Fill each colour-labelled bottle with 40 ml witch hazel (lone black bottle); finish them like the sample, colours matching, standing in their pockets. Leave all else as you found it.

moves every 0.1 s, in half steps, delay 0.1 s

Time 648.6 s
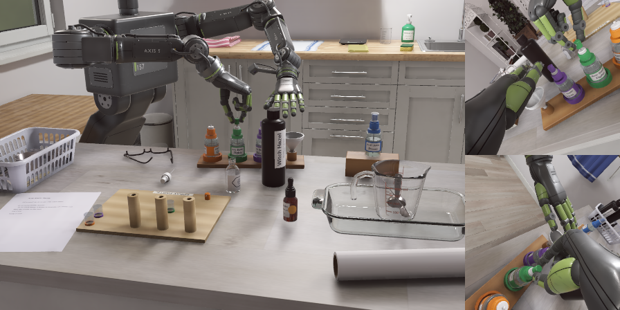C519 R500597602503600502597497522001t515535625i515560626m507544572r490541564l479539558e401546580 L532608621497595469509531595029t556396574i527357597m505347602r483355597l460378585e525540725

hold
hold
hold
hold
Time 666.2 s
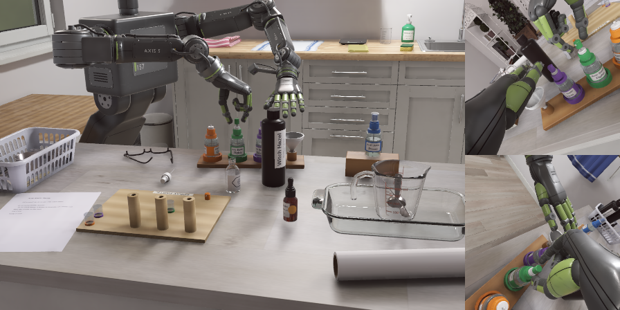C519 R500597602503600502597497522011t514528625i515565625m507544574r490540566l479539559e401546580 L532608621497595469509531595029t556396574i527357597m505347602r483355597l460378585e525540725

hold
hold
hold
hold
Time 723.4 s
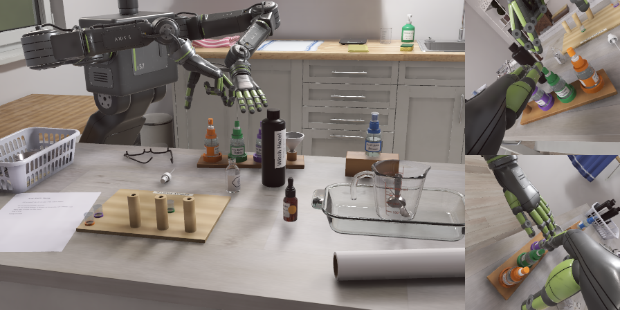C519 R480587602501600500598499522089t515494624i524596627m506599625r490540566l479539559e383546579 L504607629505596471486529595029t556396574i527357597m505347602r483355597l460378585e527542732

R445522426500506500500t500512500i500494499m500488500 L435480445512512501500e460444416
R440526419500506500500t500513500i500490499m500488500 L424492437512514501500
R439526417500508500500t500513500i500488500m500488500 L426514441512514501500
R439524417500508502500t500511500i500488500m500488500 L438534451512512501500
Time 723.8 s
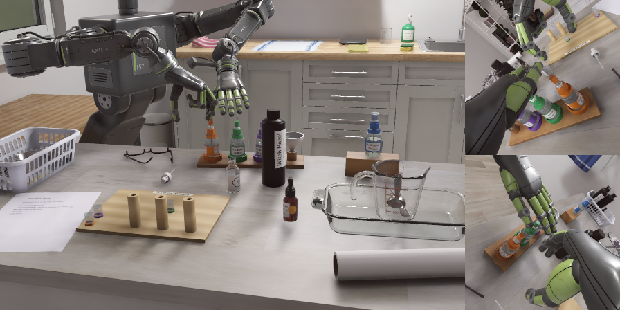C519 R469592586501600500599499517060t515510624i524587625m506584625r490540566l479539559e371550580 L491603617502598479494521598029t556396574i527357597m505347602r483355597l460378585e519532715

R442524420498508502500t500509500i500488500m500490500 L460540471508508501500
R442524420498508500500t500499500i500499500m501500500r500500499 L476536485502504502500
R442524418498508500500t500501500i500496500m500497500r499500500 L489530495500502500500e491522479
R439524417500508502500t500499500i500499500m500499500 L496526500
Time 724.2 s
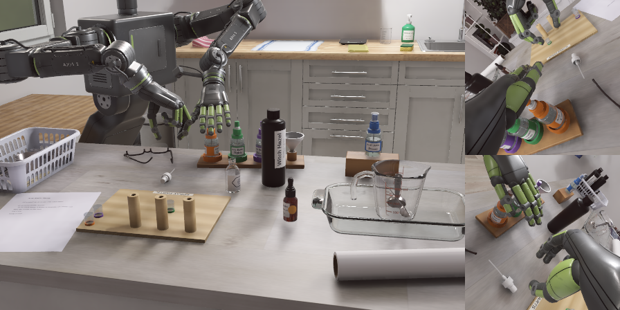C519 R455598567501600500599499511037t515521624i524574625m506573625r490540566l479539559e360553583 L481612609500599486500514599029t556396574i527357597m505347602r483355597l460378585e513536702

R437526417500508502500r500500499 L500514502
R439526417498508500500t500502500i500499500r501500500e489500505
R439526417498508500500r500500499e496500500
R440524419500508500500m500499500r500500501e503504496
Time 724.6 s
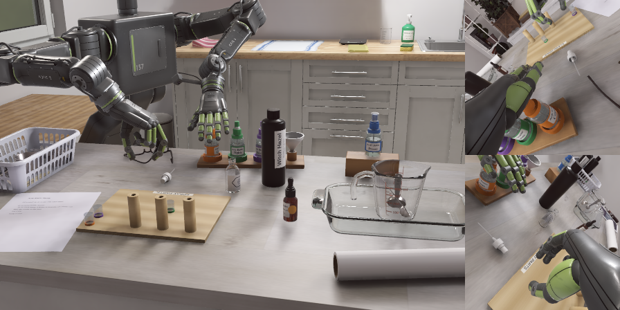C519 R443604551500600500600500506037t515520624i524573625m506572625r490540565l479539559e355555585 L480615609500599486501514599029t556396574i527357597m505347602r483355597l460378585e513538701

R440526419500508500500i500499500r499500500e511506493
R442524418498506500500t500502500e521506491
R446522424498506502500i500499500r500500499e529504488
R452520433498506502500r501500500
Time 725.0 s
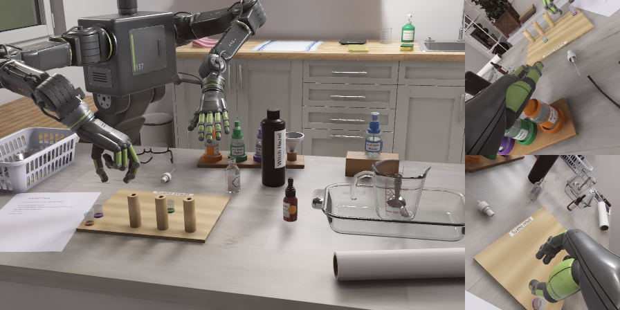C519 R430610532500600500600500500035t515522625i524572625m506571625r490540566l479539559e357556584 L481615609500599486501514599029t556396574i527357597m505347602r483355597l460378585e513538701

R466512454498504500500i500499500r500500501
R479506474r500500501
R491500491498502500500
R496498500
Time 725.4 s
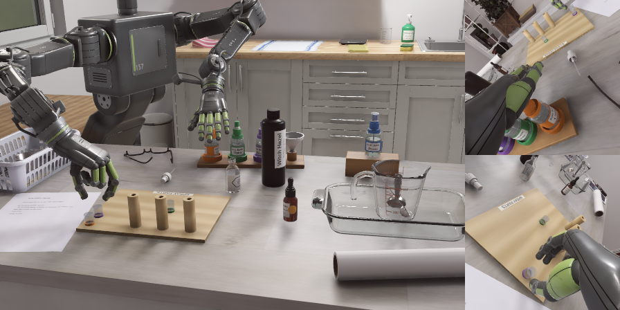C519 R420614518500600500600500496032t515523625i524571625m506571625r490540566l479539559e363557582 L481615609500599486501514599029t556396574i527357597m505347602r483355597l460378585e513538701

hold
hold
hold
L498498502
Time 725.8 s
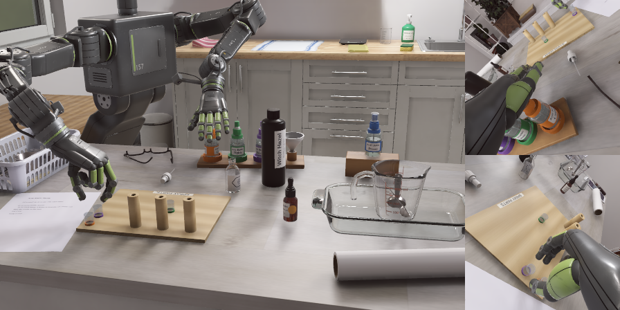C519 R420614518500600499600500496032t515523625i524570625m506571625r490540566l479539559e363557582 L481615609500599486501514599029t556396574i527357597m505347602r483355597l460378585e513538701

R500496504
hold
hold
hold
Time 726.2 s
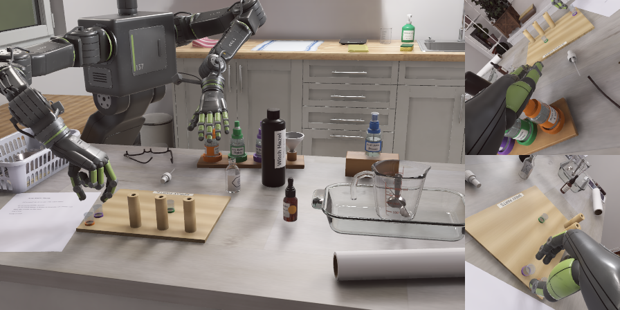C519 R420614518500600499600500496032t515523625i524570625m506571625r490540566l479539559e363557582 L480615609500599486501514599029t556396574i527357597m505347602r483355597l460378585e513538701

hold
hold
hold
L500500502
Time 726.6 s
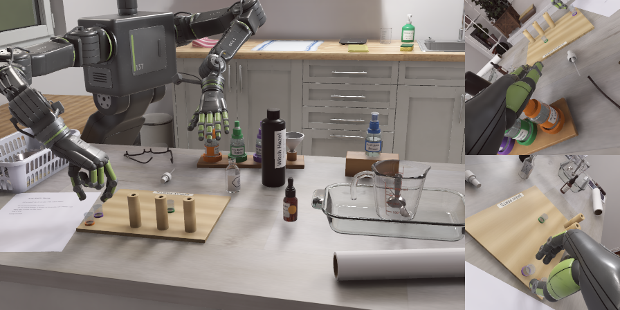C519 R420614518500600499600500496032t515523625i524570625m506571625r490540566l479539559e363557582 L480615609500599486501514599029t556396574i527357597m505347602r483355597l460378585e513538701

L500502500
L500504502
L500506502
L500506504
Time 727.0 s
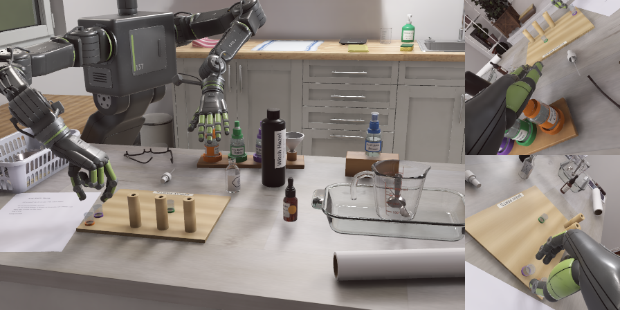C519 R420614518500600499600500496032t515523625i524570625m506571625r490540566l479539559e363557582 L481616609500599486501514599029t556396574i527357597m505347602r483355597l460378585e513539701

L499506504
L500506504
L500508502
L500510502
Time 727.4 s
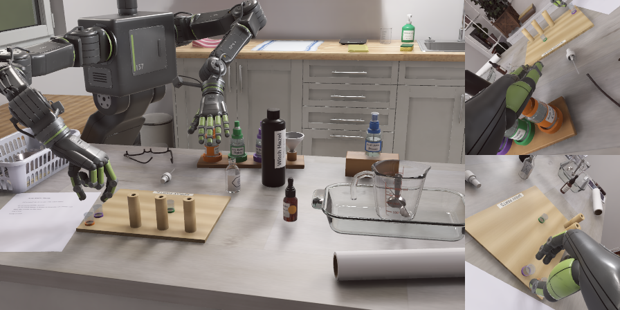C519 R420614518500600499600500496032t515523625i524570625m506571625r490540566l479539559e363557582 L481617609500599486501514599029t556396574i527357597m505347602r483355597l460378585e513540701

L499512504
L500514504
L500518504
L500520504
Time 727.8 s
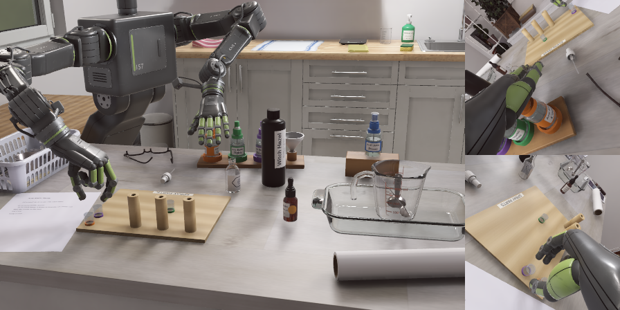C519 R420614518500600499600500496032t515523625i524570625m506571625r490540566l479539559e363557582 L481618609501599485501515599029t556396574i527357597m505347602r483355597l460378585e513542700

L500522504502500502500
L500524504
L499524504
L499526506
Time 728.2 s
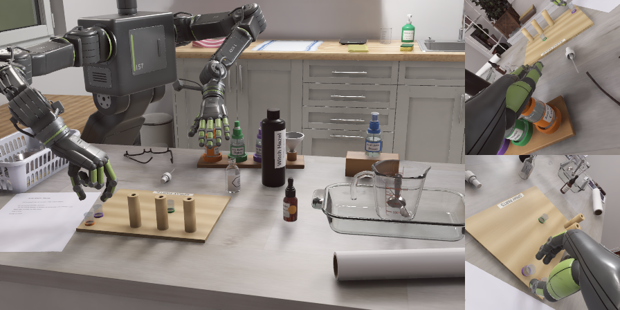C519 R420614518500600499600500496032t515523625i524570625m506571625r490540566l479539559e363557582 L481620608500599484501516599029t556396574i527357597m505347602r483355597l460378585e513543700

L501530508
L501532506
L501536506
L502500500500500500500
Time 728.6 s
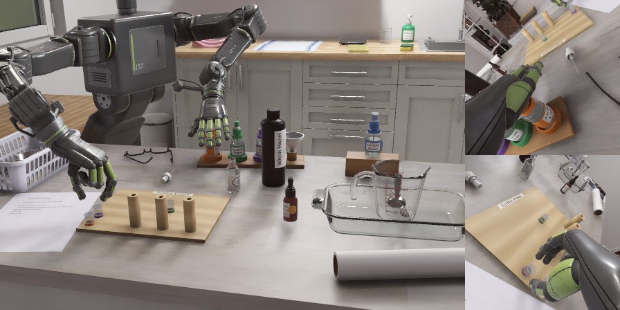C519 R420614518500600499600500496032t515523625i524570625m506571625r490540566l479539559e363557582 L481620608501599484501516599029t556396574i527357597m505347602r483355597l460378585e514544700

Lm499500501
hold
Lm500500501
Lm500500499
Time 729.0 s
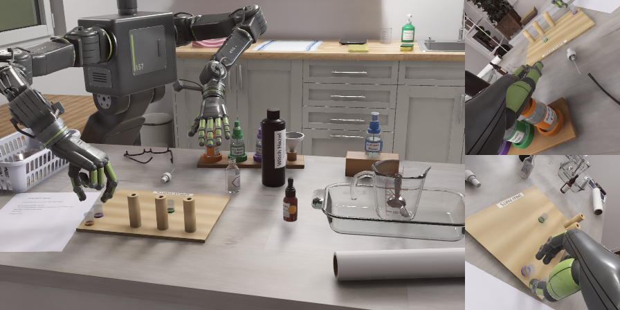C519 R420615518500600499600500496032t515523625i524570625m506571625r490540566l479539559e363557582 L481619607501599483501517599030t556396574i527357597m504346602r483355597l460378585e514544701

hold
Lm500500499
L500500504m500501500
L500496504m500501500
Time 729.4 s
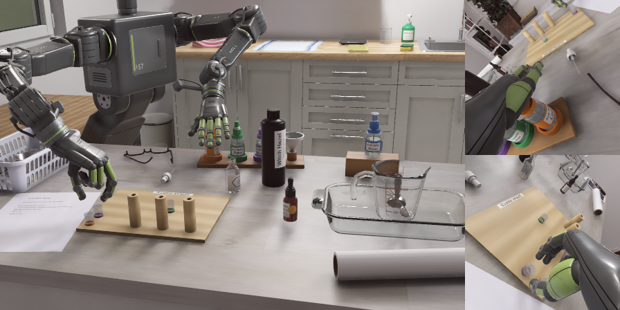C519 R420614518500600499600500496032t515523625i524570625m506571625r490540566l479539559e363557582 L481619608501599483501517599028t556396574i527357597m504349605r483355597l460378585e514544701

L500486502m500497496
L498476502m500495494
L499476504
hold
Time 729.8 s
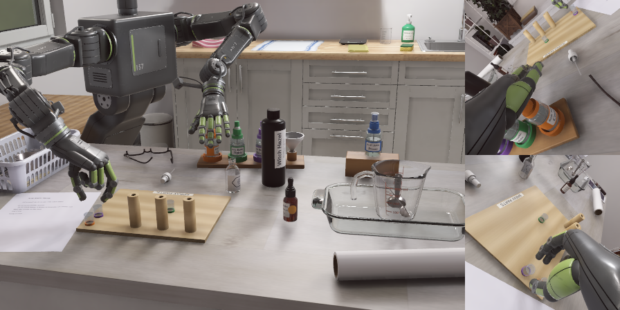C519 R420614518500600499600500496032t515523625i524570625m506571625r490540566l479539559e363557582 L481617607501599484501516599027t556396574i527357597m504351607r483355597l460378585e514542701

hold
hold
Lm500501500
L498498502m500497496
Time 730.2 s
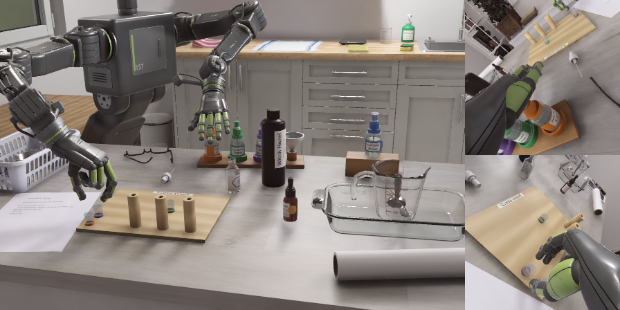C519 R420614518500600499600500496032t515523625i524570625m506571625r490540566l479539559e363557582 L481616608501599484501516599028t556396574i527357597m504350606r483355597l460378585e514541701

hold
hold
hold
hold
